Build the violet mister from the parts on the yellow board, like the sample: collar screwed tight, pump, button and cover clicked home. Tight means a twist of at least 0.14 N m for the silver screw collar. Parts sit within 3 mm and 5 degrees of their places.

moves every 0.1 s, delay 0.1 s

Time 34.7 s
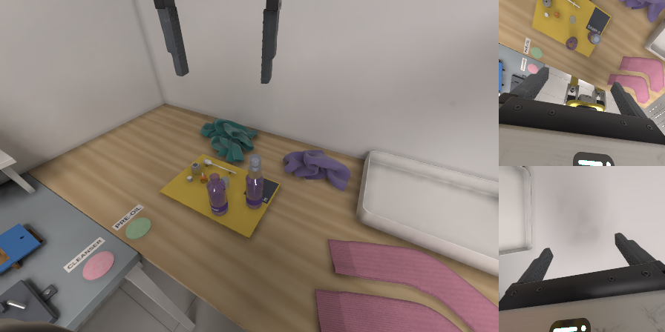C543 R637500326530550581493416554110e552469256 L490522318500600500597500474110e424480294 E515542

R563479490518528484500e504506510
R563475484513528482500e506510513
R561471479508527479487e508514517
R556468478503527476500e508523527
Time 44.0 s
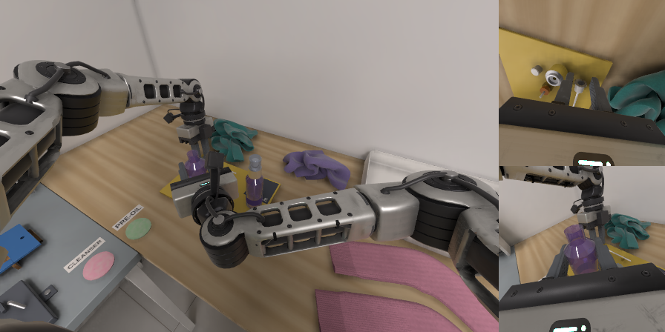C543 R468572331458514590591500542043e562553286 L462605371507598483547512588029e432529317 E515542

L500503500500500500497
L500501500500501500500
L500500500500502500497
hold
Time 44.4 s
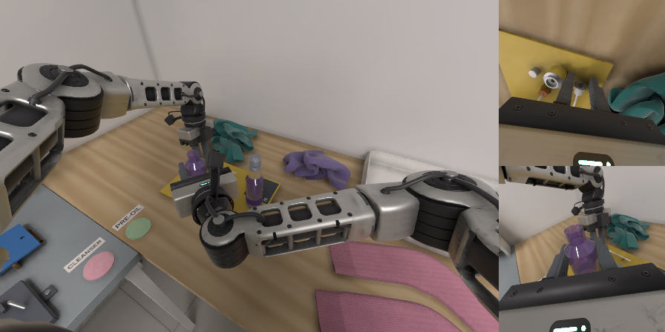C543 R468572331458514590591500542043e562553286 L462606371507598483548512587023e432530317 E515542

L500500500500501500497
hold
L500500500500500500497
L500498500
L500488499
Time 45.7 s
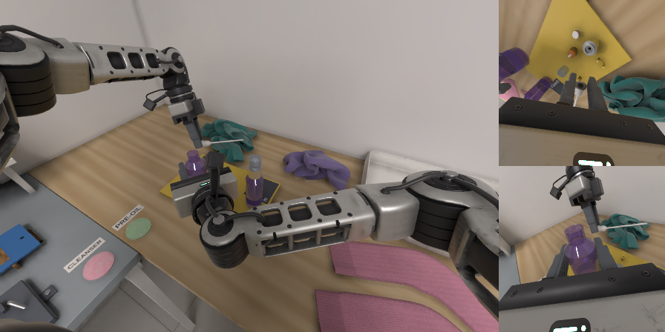C543 R468572331458514590591500542043e562553286 L464582363527592472496530595021e421518313 E515542

L505465481481469498500
L505465480479470499500
L505464480477471500500
L505464479476472501500
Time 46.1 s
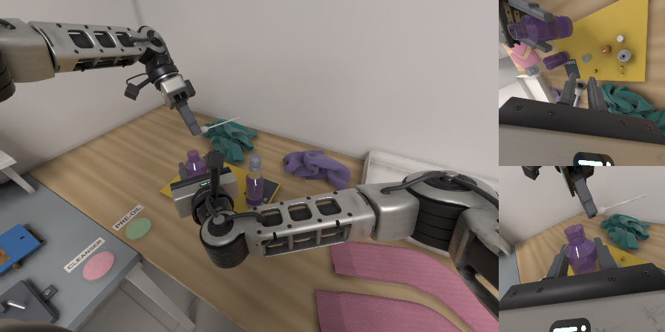C543 R468572331458514590591500542043e562553286 L466567355545582464456555571021e413514308 E515542

L504465479475473501500
L504466479473474501500
L504466480472475501500
L504466480471477502500
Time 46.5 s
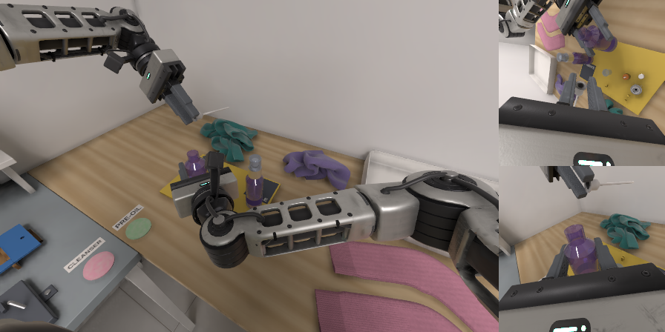C543 R468572331458514590591500542043e562553286 L469549344562566457434573517021e404510302 E515542

L504468480470479503500
L504470481469480503500e486501489
L504472482468482503500e485506489
L503474483467483504500
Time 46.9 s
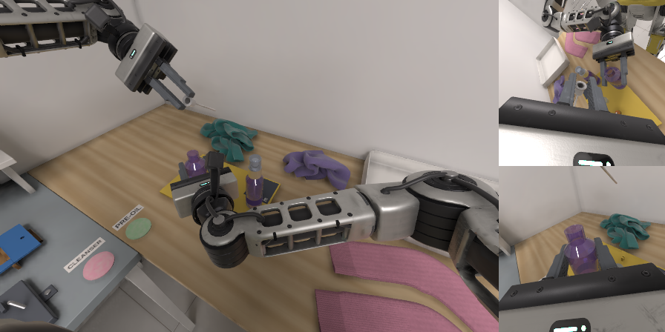C543 R468572331458514590591500542043e562553286 L470537337572550453433568470021e399509297 E515542

L503476484467485504500
L503479485466487504500
L503482486465488504500e488510491
L502486486466490504500
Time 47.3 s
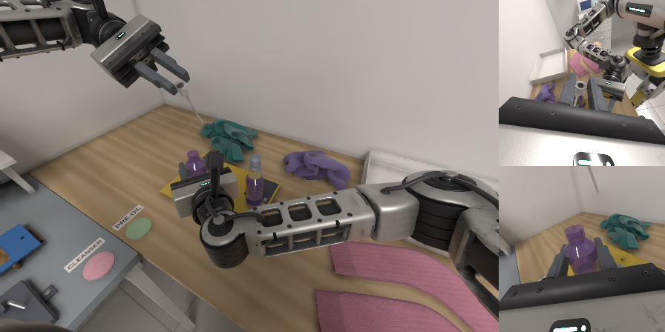C543 R468572331458514590591500542043e562553286 L472526329582528450443532424021e392512292 E515542

L502491487469493503500
L501502491481496502500
L500512497
L500511500
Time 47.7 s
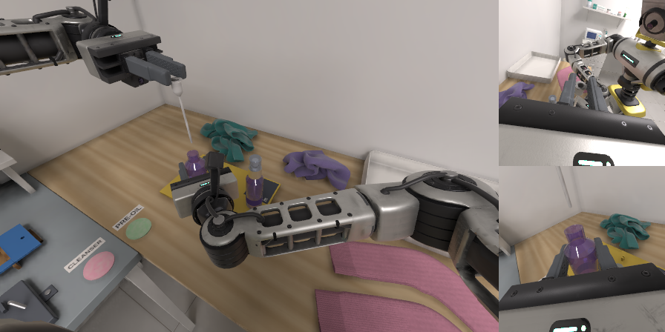C543 R468572331458514590591500542043e562553286 L472523324586514451450501413021e389515289 E515542

hold
hold
hold
L499505501
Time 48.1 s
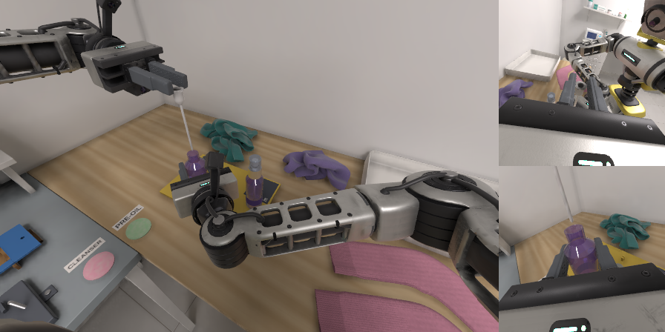C543 R468572331458514590591500542043e562553286 L472526324586514451450500413021e389516289 E515542

L499512501
L500521500
L500527500
L500531500
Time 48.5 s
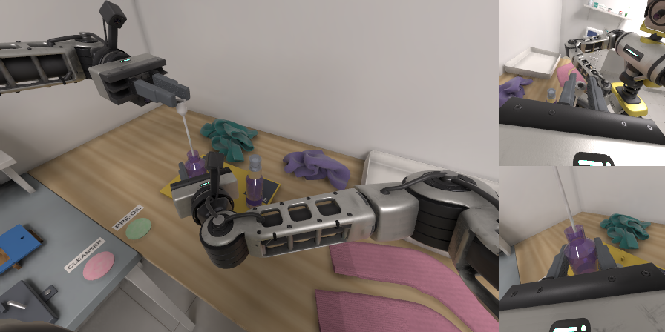C543 R468572331458514590591500542043e562553286 L472534324586514451450500413021e389518290 E515542

L500533500
L500530500
L500526500
L500519500
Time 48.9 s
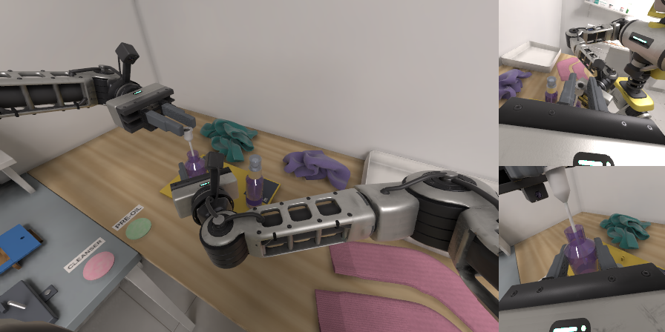C543 R468572331458514590591500542043e562553286 L472547324586514451450500413021e389522291 E515542

L500513500
L500507500
hold
hold
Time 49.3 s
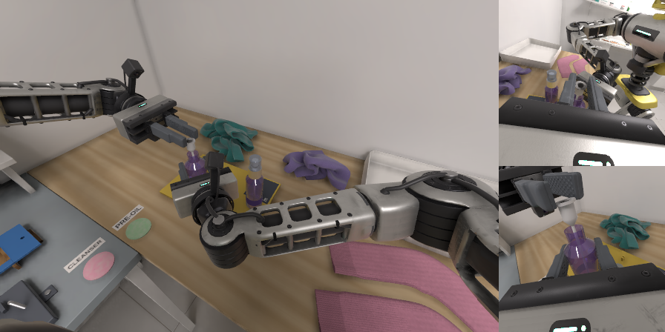C543 R468572331458514590591500542043e562553286 L472551324586514451450500413021e390523292 E515542

hold
hold
R500501501499500499500
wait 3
L500502500
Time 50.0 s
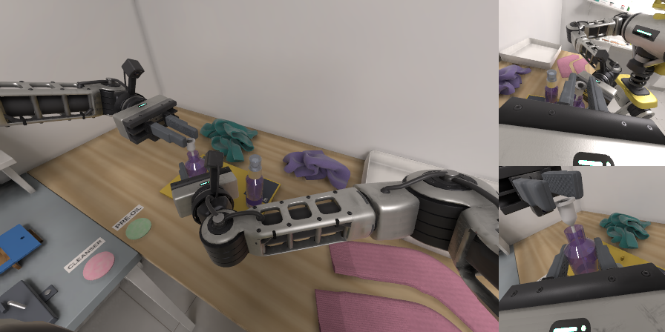C543 R468572331458515590591500542043e562552286 L472551324586514451450500413021e390523292 E515542

L500504500
L500507500
L500509500
L500510500
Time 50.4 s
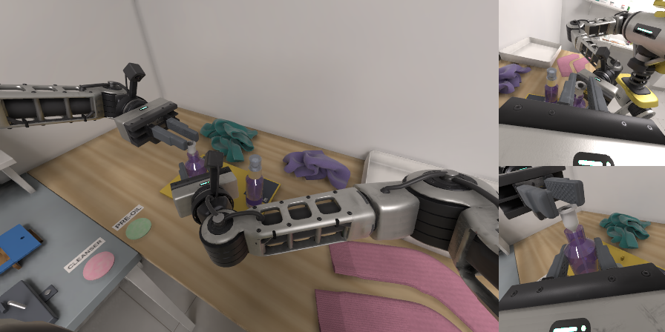C543 R468572331458515590591500542043e562552286 L472554324586514451450500413021e390524292 E515542

L500509500
L500508500e500507501
L500506500e499509500
hold
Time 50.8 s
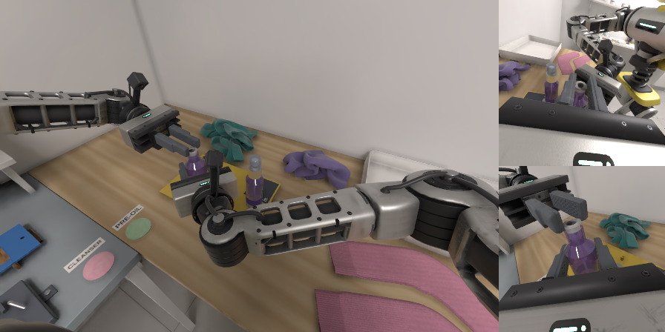C543 R468572331458515590591500542043e562552286 L472557324586514451450500413021e390526293 E515542

R500500500
hold
hold
L500500500500500500511
hold
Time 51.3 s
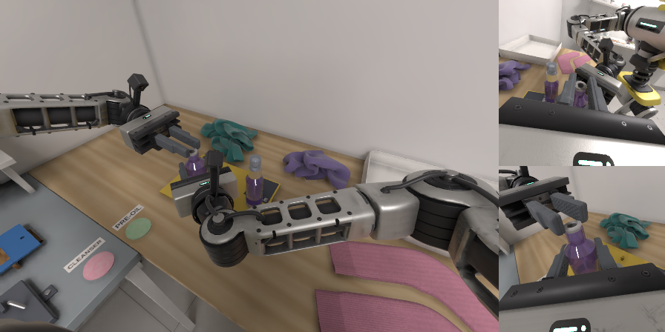C543 R468572331458515590591500542043e562552286 L472557324586514451450500413021e390527293 E515542

hold
hold
L500498501
L500490503503501503500
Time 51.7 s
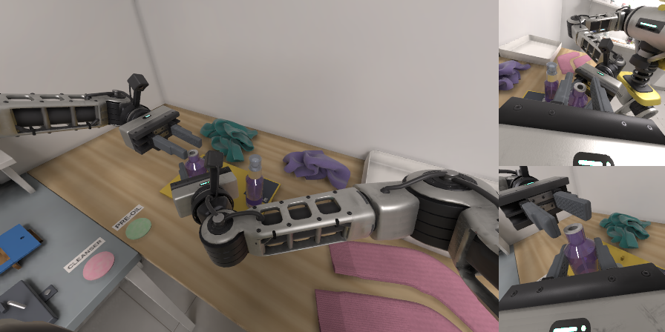C543 R468572331458515590591500542043e562552286 L472557325586514451450500413032e390527293 E515542

L499483506507502506500
L497486512514504513500
L495494519521507520497
L494502526524509524500
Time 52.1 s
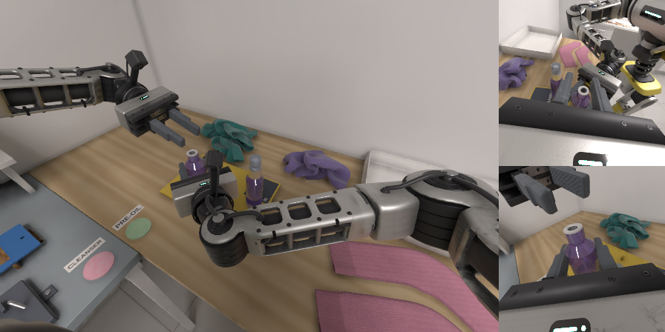C543 R468572331458515590591500542043e562552286 L471552329580534451446506416032e391523293 E515542

L493510529524510525497e526474518
L492521530524512525500e528477517
L491531530523513525497e528484517
L491542528521513524500e527489516
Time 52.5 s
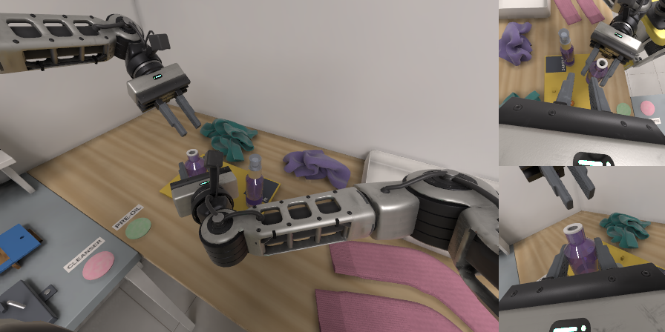C543 R468572331458515590591500542043e562552286 L467560343547579461427511432023e404511302 E515542

L491551524518513523497e524499515
L493554518515511520500e518509514
L496552512511508515500
L498543505506505508500
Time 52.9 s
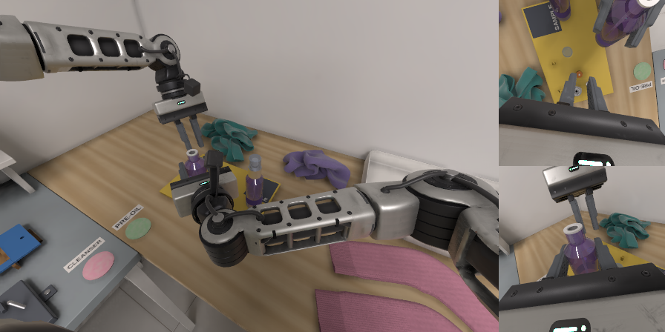C543 R468572331458515590591500542043e562552286 L465581351517596476415501447020e413513308 E515542

L499532501503502503500
L500518500
L501506500500500500497
hold
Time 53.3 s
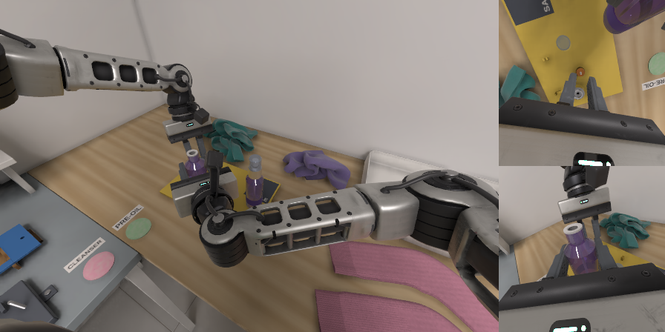C543 R468572331458515590591500542043e562552286 L465590351513597478414500448019e414516310 E515542

hold
hold
hold
L500510498
L501520497
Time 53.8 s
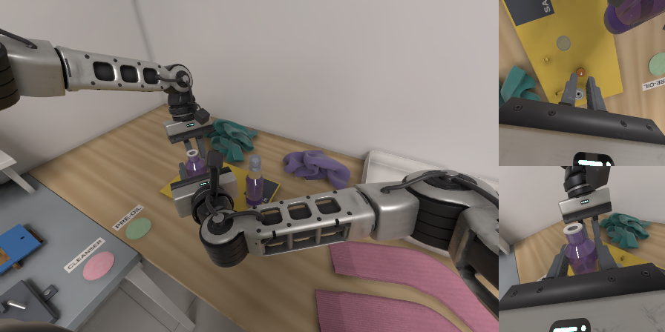C543 R468572331458515590591500542043e562552286 L465591351514597478414500448017e414516310 E515542

L502524497
L502522497e500516503
L501516498
L500510499500500500494
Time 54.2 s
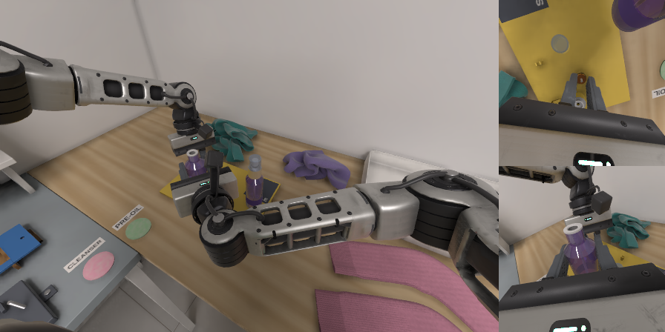C543 R468572331458515590591500542043e562552286 L465601350514596477414500448017e414522311 E515542

L501504500
R500500500 L501502499500500500496
hold
L499500500500500500497
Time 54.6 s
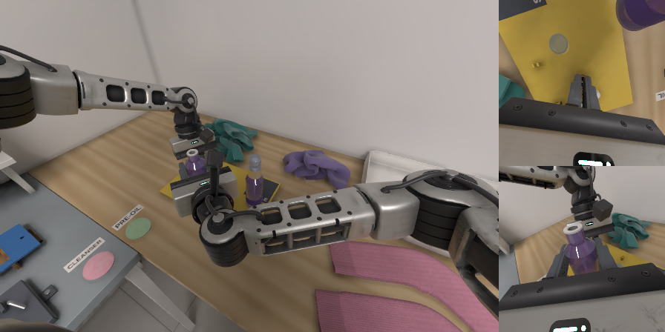C543 R468572331458515590591500542043e562552286 L466602350514597478414500449004e415523311 E515542

hold
L500498500
L500489500
L500477499
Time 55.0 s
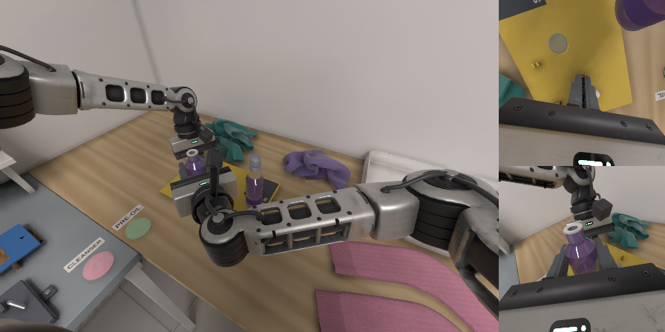C543 R468572331458515590591500542043e562552286 L465600350514597478414500449002e414522311 E515542

L501463498501502500504
L501454497501504500500
L501449495500507501500
L501449493500510501500
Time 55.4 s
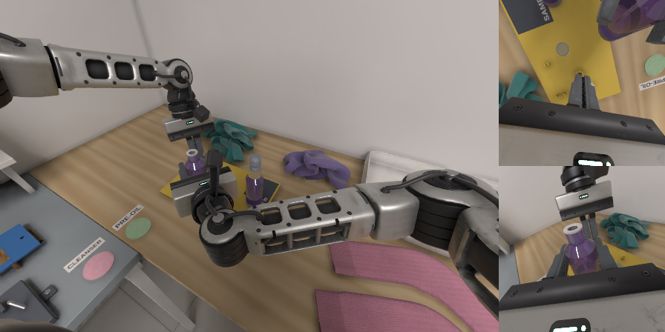C543 R468572331458515590591500542043e562552286 L466581348512597478411501454003e412514308 E515542

L502449490501513500500
L502449488501516500500
L503450485501519501500e504477493
L505452481501522501500
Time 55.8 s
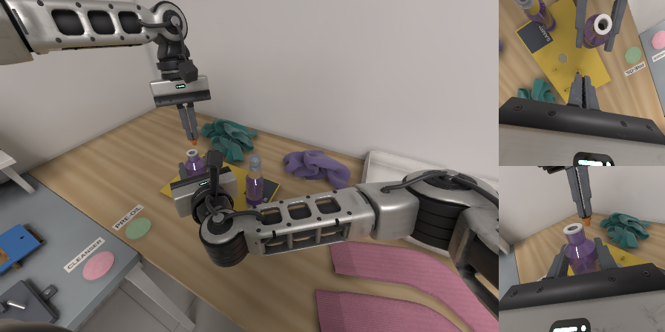C543 R468572331458515590591500542043e562552286 L466562344507597478404501472003e411508306 E515542

L506458475500527501500
L506466471499531501500
L506481471498533501500
L506496473498533501500
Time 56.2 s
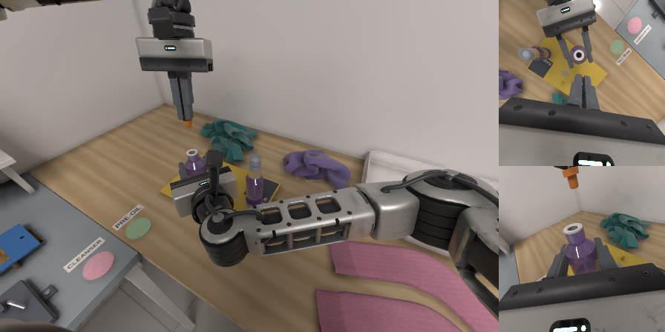C543 R468572331458515590591500542043e562552286 L469545332495597478402499520003e413499303 E515542

L504510478498528500500
L503518484497520500500
L501519492498510500500e501504503
L501516498
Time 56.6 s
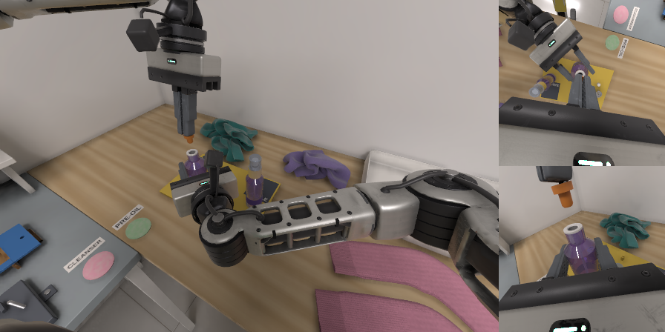C543 R468572331458515590591500542043e562552286 L470551324487597477413500550003e414501304 E515542

L500510500
L500504501500500500500
hold
hold
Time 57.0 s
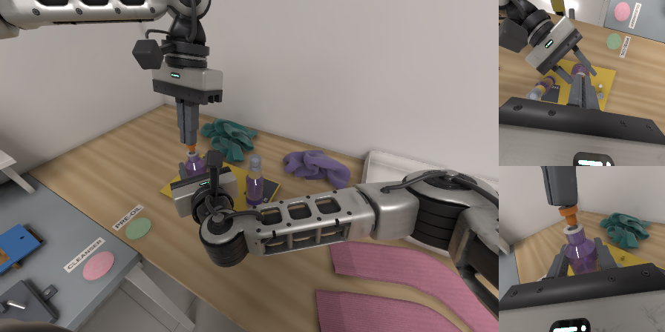C543 R468572331458515590591500542043e562552286 L471553325487597478413500550003e413501304 E515542

L499501499
L499502498
L499504499
L500507500
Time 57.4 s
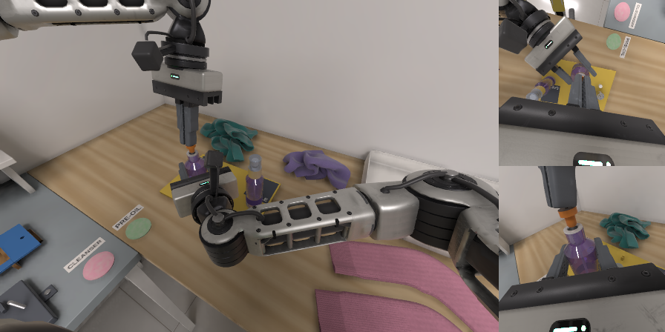C543 R468572331458515590591500542043e562552286 L470554324487597478413500550003e413502304 E515542

L500508500
L500508500
L500508500
L500508500
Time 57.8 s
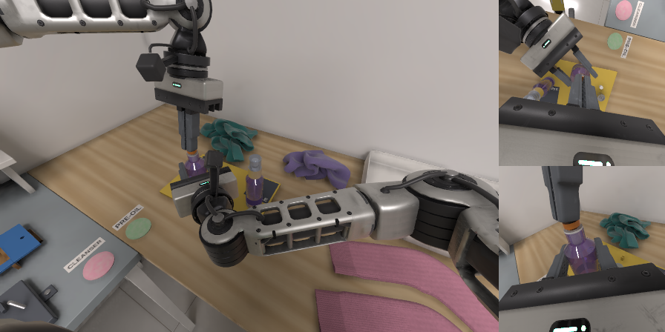C543 R468572331458515590591500542043e562552286 L470557324487597478413500550003e413503304 E515542

L500508500
L500509500
L499509500
L499510499
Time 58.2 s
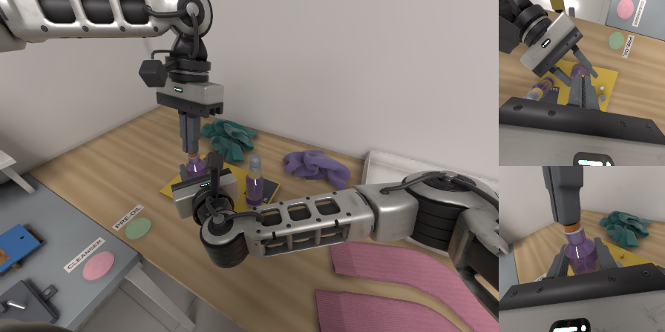C543 R468573331459516590591500542043e562553286 L470559324487597478413500550003e413504305 E515542

hold
L499508499
L499503499
L499499499
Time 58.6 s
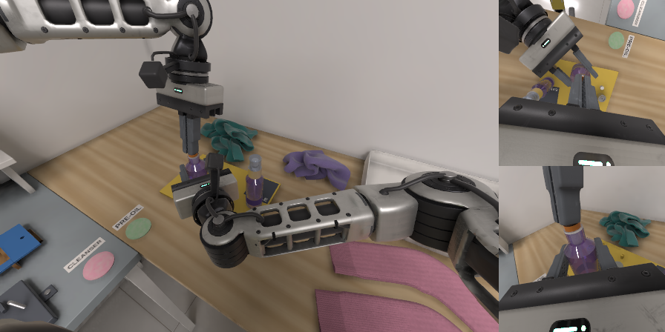C543 R468573331458515590591500542043e562553286 L470558324487597478413500550003e413504305 E515542

L500499499
L500500500
hold
hold
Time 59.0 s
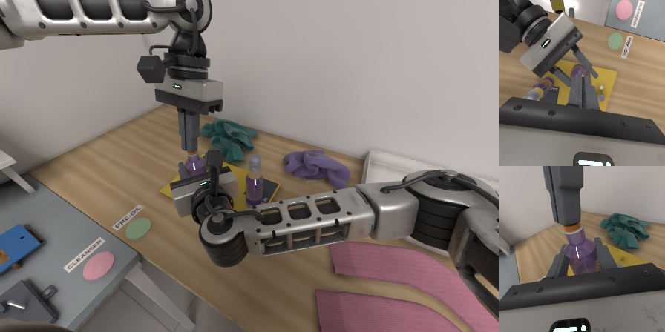C543 R468572331458515590591500542043e562552286 L470557324487597478413500550003e413503304 E515542

hold
L500502500500500500513
hold
hold
hold
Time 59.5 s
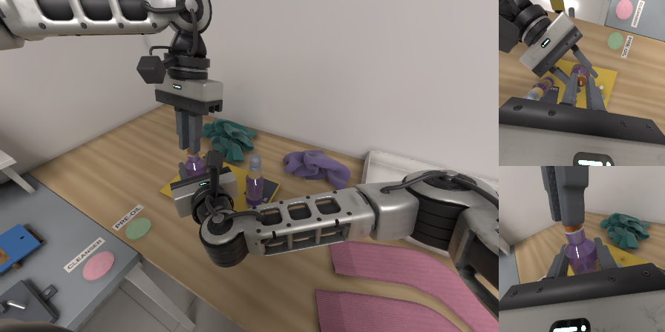C543 R468572331458514590591500542043e562552286 L470558324487597478413500550016e413503304 E515542

L500496499
L500486500
L497479510502496500500
L492478524506489500500
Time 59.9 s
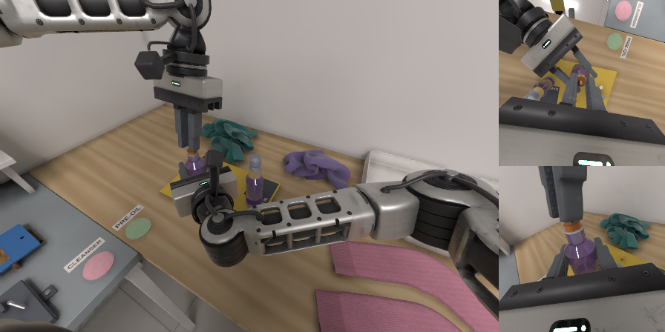C543 R468572331458515590591500542043e562552286 L470555324487597478413500550016e413503304 E515542

L487486537509484499500
L484501543509482498500e497500498
L485516543509483498529
L487527539508485498500
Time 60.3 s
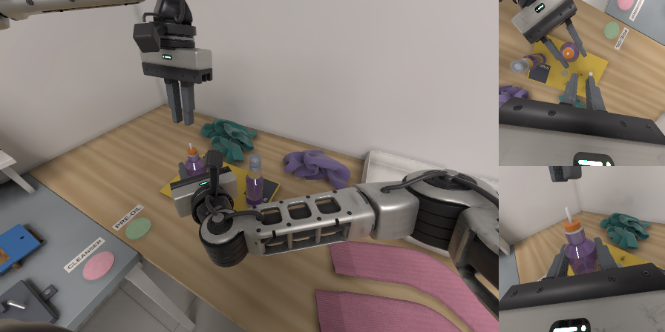C543 R468572331458515590591500542043e562552286 L465550338493599486405497530016e412501303 E515542

L488535533506487498500
L490541528506489499500
L492545523505491499500
L494547518504491498500
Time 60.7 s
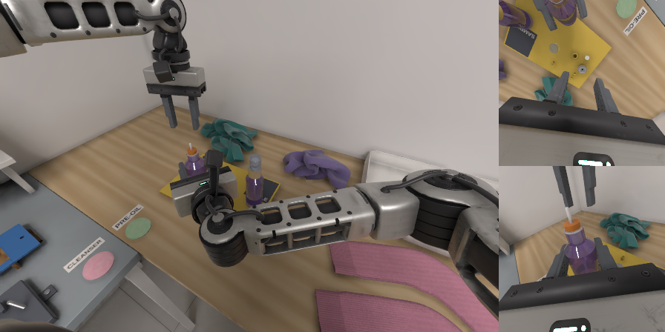C543 R468572331458515590591500542043e562552286 L460564353497600495401498510045e411507305 E515542

L496548513504493498500
L497547510503495499500
L498541506502497499500e503512505
L499532503e502509503
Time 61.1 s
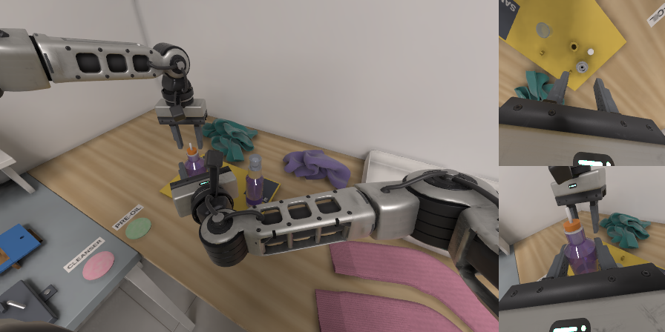C543 R468572331458515590591500542043e562552286 L458584360499600499400499500045e411516308 E515542

L500519501
L500509500
hold
hold
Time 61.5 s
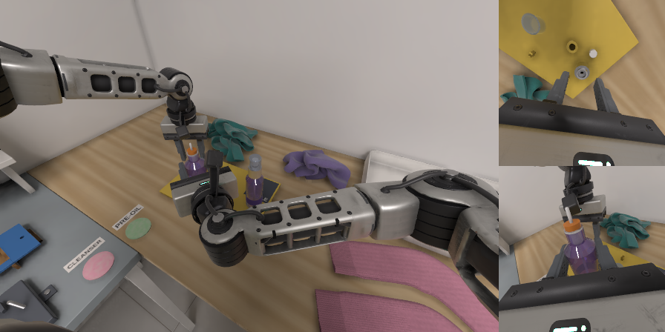C543 R468572331458515590591500542043e562552286 L458594360500600500400500498045e411519309 E515542

hold
L500510501
L500520501
L500524500
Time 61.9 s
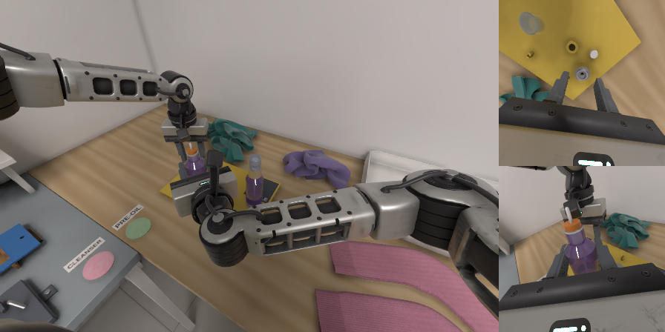C543 R468572331458515590591500542043e562552286 L458598361500600500400500498045e412521309 E515542

L500521500
L500516500
L500510500500500500460
L500504500500500500460
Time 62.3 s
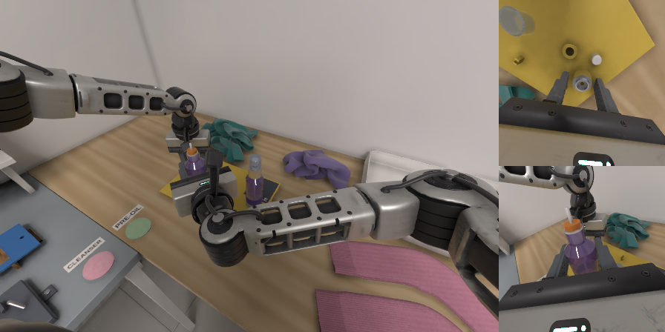C543 R468572331458515590591500542043e562552286 L458605361500600500400500498045e413524310 E515542

L500501500500500500460
L500500500500500500490
L500499500500500500490
L500489499500500500490
L500477499
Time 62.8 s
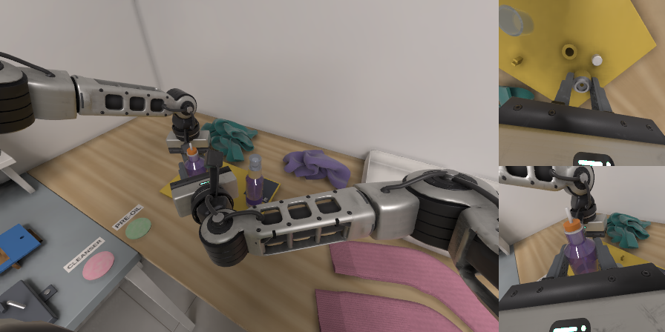C543 R468572331458515590591500542043e562552286 L458605361500600500400500498029e413524310 E515542

L501465497500501500500
L502456495500503500500
L503451493500505500500
L503450492499507500500e496477492
